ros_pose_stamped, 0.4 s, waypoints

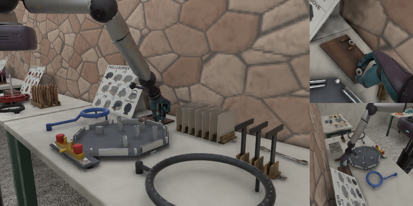R 655 27 852, 0 0 -100, 83 55 0, 28, tips 15 27 124, 24 70 125, 6 70 125, -10 40 65, -21 39 59. Base. Camera 157 -1024 1189, 41 89 -22, 91 -42 -2
pose: {position: {x: 0.6552, y: 0.0267, z: 0.8516}, orientation: {x: -0.472, y: -0.882, z: 0.000, w: 0.001}}
gripper: {position: 0.0285}
thumb: {thumb_x: 0.0153, thumb_y: 0.0269, thumb_z: 0.1235}
index: {index_x: 0.0239, index_y: 0.0703, index_z: 0.1253}
middle: {middle_x: 0.0062, middle_y: 0.0705, middle_z: 0.1248}
ring: {ring_x: -0.0098, ring_y: 0.0400, ring_z: 0.0653}
little: {little_x: -0.0214, little_y: 0.0393, little_z: 0.0589}
base: {forward: 0.0000, left: 0.0000, turn_left: 0.000}

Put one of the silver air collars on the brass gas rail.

pose: {position: {x: 0.6549, y: 0.0263, z: 0.8422}, orientation: {x: -0.477, y: -0.879, z: 0.000, w: 0.002}}
gripper: {position: 0.0356}
thumb: {thumb_x: 0.0146, thumb_y: 0.0215, thumb_z: 0.1244}
index: {index_x: 0.0242, index_y: 0.0724, index_z: 0.1259}
middle: {middle_x: 0.0061, middle_y: 0.0721, middle_z: 0.1256}
ring: {ring_x: -0.0102, ring_y: 0.0401, ring_z: 0.0659}
little: {little_x: -0.0217, little_y: 0.0395, little_z: 0.0582}
base: {forward: -0.0004, left: -0.0003, turn_left: 0.000}
